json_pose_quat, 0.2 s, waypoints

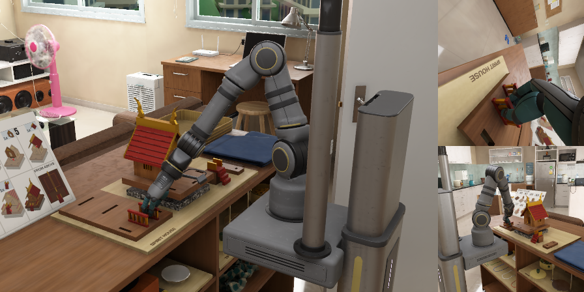R 401 194 50, 42 -1 -91, 2 100 0, 0, tips 13 31 104, 20 43 105, 5 43 105. Base. Camera -419 1183 728, 48 -80 -36, -86 -52 0
{"arm": {"position": [0.401, 0.194, 0.050], "rotation": [0.217, 0.008, 0.976, -0.002], "gripper": 0.000, "thumb": [0.013, 0.031, 0.104], "index": [0.020, 0.043, 0.105], "middle": [0.005, 0.043, 0.105]}, "base": [0.000, 0.000, 0.000]}

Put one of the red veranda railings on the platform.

{"arm": {"position": [0.401, 0.194, 0.057], "thumb": [0.014, 0.040, 0.101], "index": [0.018, 0.038, 0.103], "middle": [0.005, 0.039, 0.103]}}
